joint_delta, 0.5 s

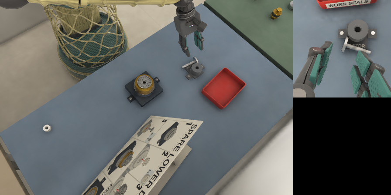R joints 116 11 70 95 93 61 94, 775 194 76, 38 16 -91, -13 -97 -22, 45. Torso joints 437. Camera 1093 -262 776, -30 24 -92, 55 84 4

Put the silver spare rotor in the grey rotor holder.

R484487487483486490515477
